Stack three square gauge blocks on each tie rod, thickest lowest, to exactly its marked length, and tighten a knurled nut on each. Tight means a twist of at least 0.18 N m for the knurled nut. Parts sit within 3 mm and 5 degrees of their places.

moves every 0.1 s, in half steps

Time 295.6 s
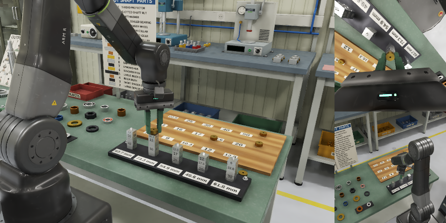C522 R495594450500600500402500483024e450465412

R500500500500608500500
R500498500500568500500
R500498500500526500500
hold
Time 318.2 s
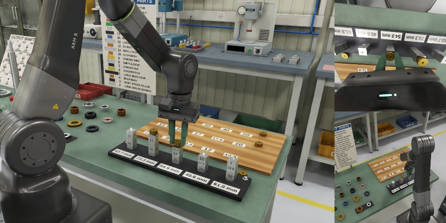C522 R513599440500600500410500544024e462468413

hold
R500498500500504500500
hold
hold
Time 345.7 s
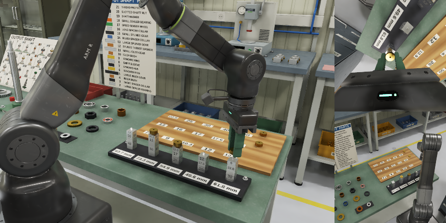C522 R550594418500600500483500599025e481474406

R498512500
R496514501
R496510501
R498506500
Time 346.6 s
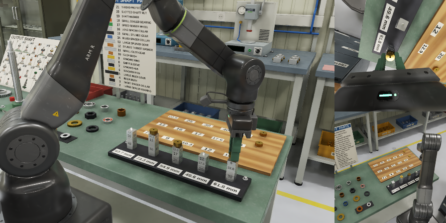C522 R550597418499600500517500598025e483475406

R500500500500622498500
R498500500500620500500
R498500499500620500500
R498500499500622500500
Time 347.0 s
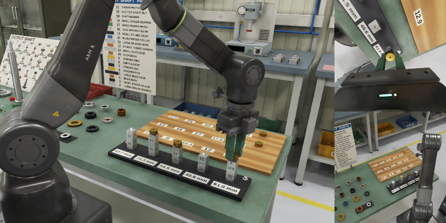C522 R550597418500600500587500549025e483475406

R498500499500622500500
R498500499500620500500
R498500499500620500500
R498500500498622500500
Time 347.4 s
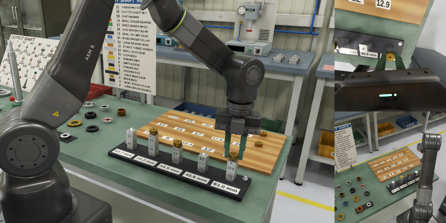C522 R550597418500600500593500462025e483475406

R498500500498620500500
R498500500500620500500
R498500500500620500500
R498500500500620500500
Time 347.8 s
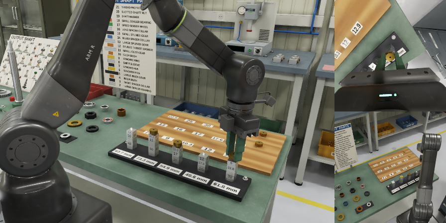C522 R550597418499600500529500404025e483475407

R498500500500622498500
R498500500500622498500
R498500500500620500500
R498500500500620500500
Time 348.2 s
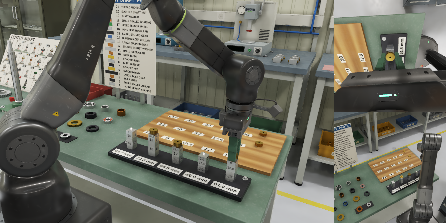C522 R550597418500600500443500418025e483475407

R498500500500620500500
R498500500500620500500
R498500500500622500500
R498500500500622500500
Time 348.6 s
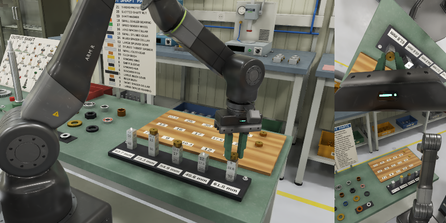C522 R550597418500600500400500492025e483475406

R498500500500620500500
R498500500500620500500
R498500500500612500500
R498500500500572500500
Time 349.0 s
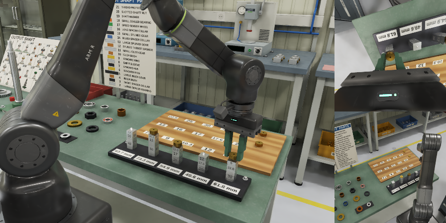C522 R550597418500600500430500571025e483475406

hold
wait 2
R498500500500500500514
R498500500500500500507
hold
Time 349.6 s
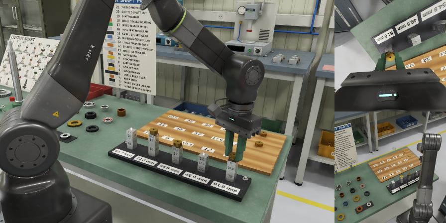C522 R550597418500600500439500579025e483475406

hold
hold
hold
hold
hold
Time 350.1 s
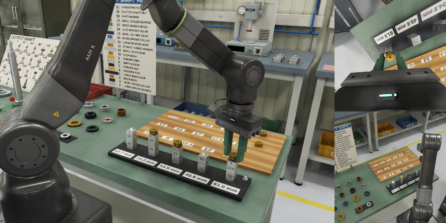C522 R550597418500600500439500579032e483475407

R498498500500474500500
R498498500500430500500
R498498500500398500500
R498498499500386500500
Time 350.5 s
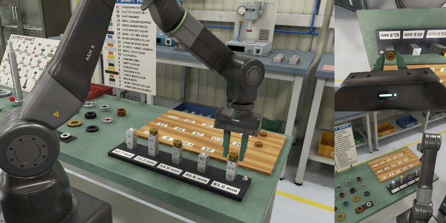C522 R550597418500600500407500535032e483475407

R498498499500384500500
R498498499500384500500
R498498500502386500500
R498498500502386500500
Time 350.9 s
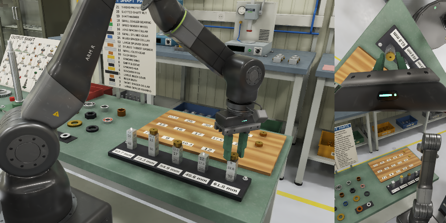C522 R550597418500600500412500453032e483475407

R498498499500384500500
R498498499500384500500
R498500500500386500500
R498500500500386500500
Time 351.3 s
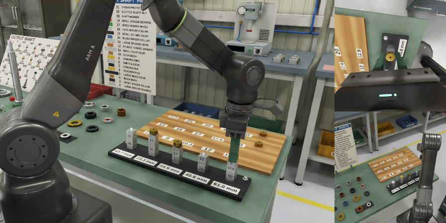C522 R550597418500600500477500403032e483475407

R498498500500384500500
R498498500500384500500
R498498499500386500500
R498498499500386500500
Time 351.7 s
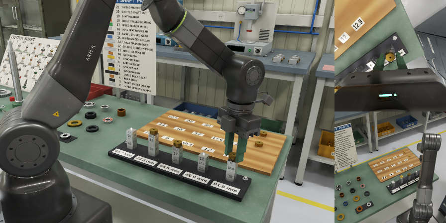C522 R550597418500600500558500419032e483475407

R498498499500384500500
R498498500502384500500
R498498500502386500500
R498498500500386500500
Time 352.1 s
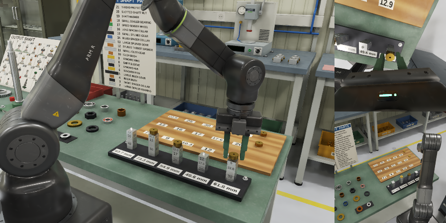C522 R550597418500600500600501490032e483475406

R498498499500384498500
R498498499500384498500
R496498499500386500500
R496498501500386500500
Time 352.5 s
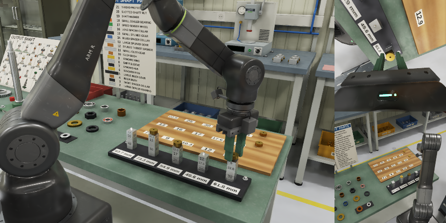C522 R550597418500600500573500569032e483475407

R498498500500410500468
R498498500500454500500
hold
hold
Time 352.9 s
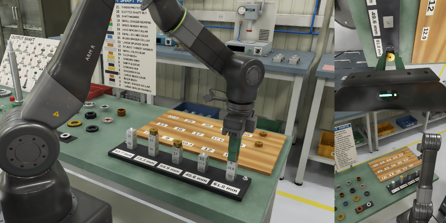C522 R550597418500600500548500588024e483475407

hold
hold
R498498500500526500500
R498498500500572500500
R498498500500604498500
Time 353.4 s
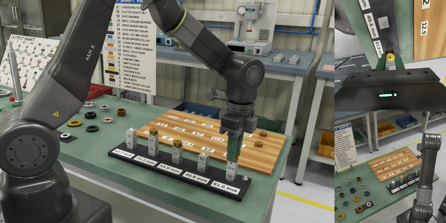C522 R550597418499600500568500573024e483475407

R498498500500614498500
R498498500500614500500
R498498500500614500500
R498498500500616500500
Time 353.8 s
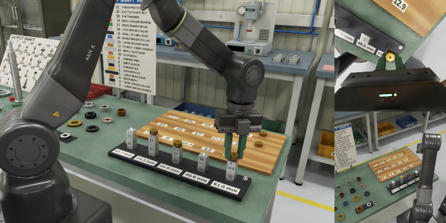C522 R550597418500600500600500498024e483475407

R498498500500616500500
R498498500500616500500
R498498500500616500500
R498498500500614500500
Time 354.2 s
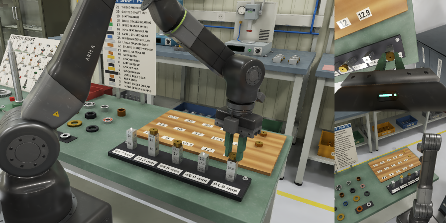C522 R550597418500600500564500423024e483475407

R498498500500614500500
R498498500500616500500
R498498500500616500500
R498498500500616500500
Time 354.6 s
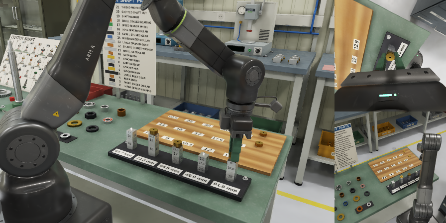C522 R550597418500600500485500401024e483475406

R498498500500616500500
R498498500500614500500
R498498500500614500500
R498498500500616500500
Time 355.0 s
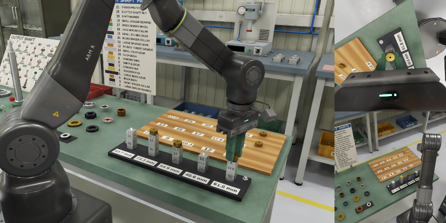C522 R550597418500600500416500446024e483475406

R498498500500616500500
R498498500500616500500
R498498500500616500500
R498498500500614500500
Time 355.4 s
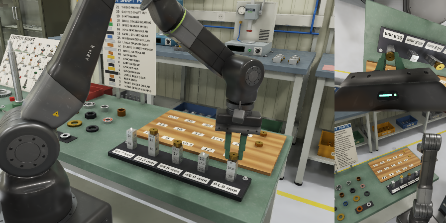C522 R550597418500600500404500529024e483475406

R498498500500614500500
R498498500500590500500
R498498500500546500500
hold
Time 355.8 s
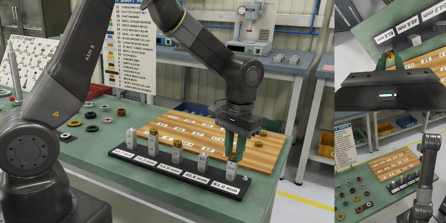C522 R550597418500600500439500579024e483475407

hold
R498498500500500500515
R498498500500500500509
hold
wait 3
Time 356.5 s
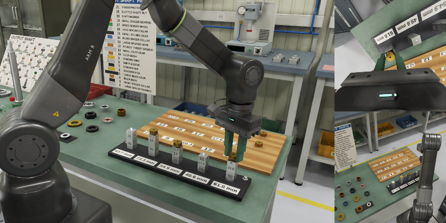C522 R550597418500600500439500579033e483475407

hold
hold
R498498499500492500500
R498498499500452500500
R498498500500410500500
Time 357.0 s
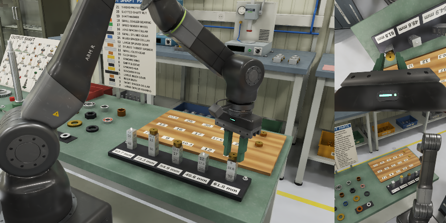C522 R550597418500600500428500570033e483475406

R498500500500390500500
R498500500500386500500
R498498499500386500500
R498498499500386500500
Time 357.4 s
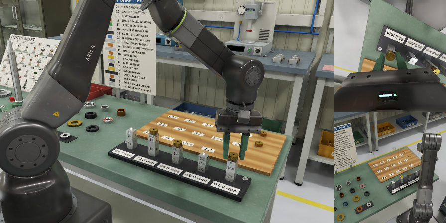C522 R550597418500600500400500495033e483475407

R498498499500386500500
R498498500500386500500
R498498500500386500500
R498498500500386500500
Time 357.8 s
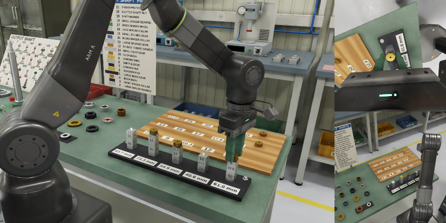C522 R550597418500600500438500422033e483475407

R498498500500386500500
R498498499500386500500
R498498499500386500500
R498498500500386500500
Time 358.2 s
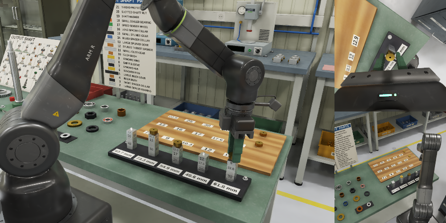C522 R550597418500600500517500401033e483475406

R498498500500386500500
R496500501500386500500
R498500499500386500500
R498498499500386500500
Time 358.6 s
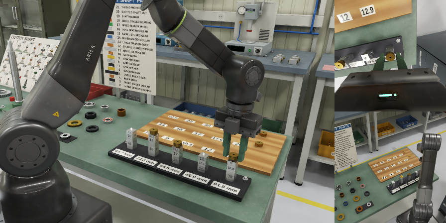C522 R550597418500600500585500447033e483475407

R498498499500386500500
R498498500500386500500
R498498500500386500500
R498498500500384500500
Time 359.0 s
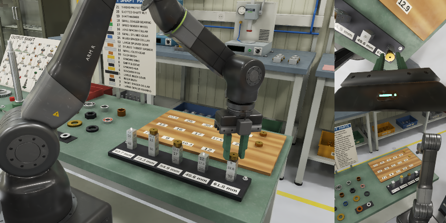C522 R550597418499600500596501529033e483475407

R498498500502384500500
R498498500502386500500
R498498499500386498500
R498498499500394498468
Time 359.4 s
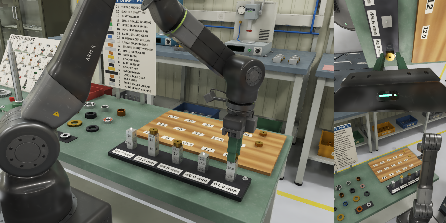C522 R550597418500600500541500591033e483475407

R498498500500434500500
R498498500500476500500
hold
hold
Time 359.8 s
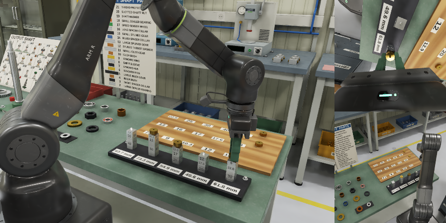C522 R550597418500600500513500599024e483475407

hold
R498498500500508500500
R498498500500546500500
R498500500500588500500
R498500500500610500500
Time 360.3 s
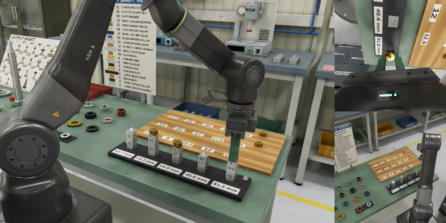C522 R550597418500600500544500590024e483475407

R498498500500614500500
R498500500500616500500
R498500500500616500500
R498500500500614500500
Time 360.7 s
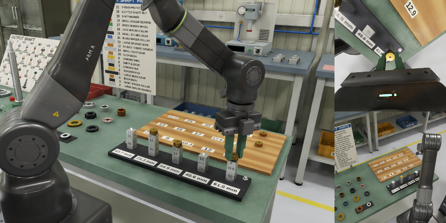C522 R550597418500600500597500526024e483475406

R498500500500614500500
R498500500500614500500
R498498500500614500500
R499500502500614500500
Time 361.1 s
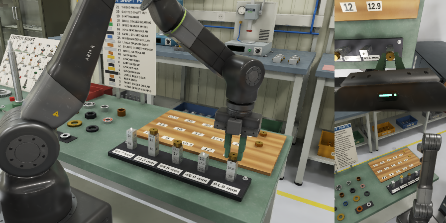C522 R550597418500600500584500445024e483475406

R498500500500614500500
R498500500500614500500
R498500500498614500500
R500500500498616500500
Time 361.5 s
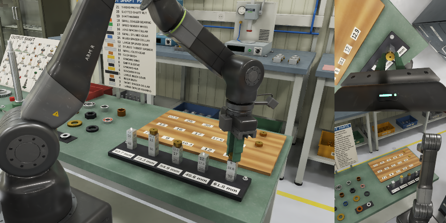C522 R550597418500600500515500401024e483475407

R500498500500616500500
R500498500500614500500
R500500500500614500500
R500500500500614498500
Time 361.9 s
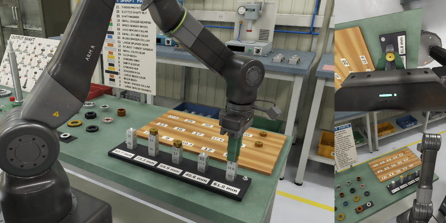C522 R550597418499600500435500424024e483475407

R500500500500614498500
R500500500500614500500
R498498499500614500500
R498498499500614500500
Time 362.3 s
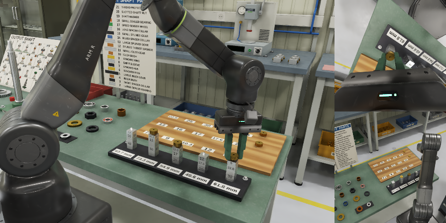C522 R550597418500600500400500498024e483475407

R498498499500614500500
R498500499498614500500
R498500499498608500500
R498498499500568500500
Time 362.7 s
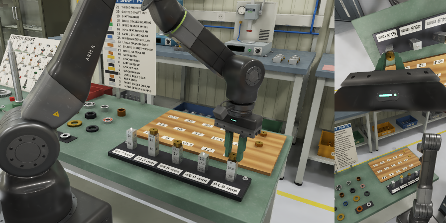C522 R550597418500600500431500572024e483475407

R498498499500526500500
hold
hold
R498498499500498500515
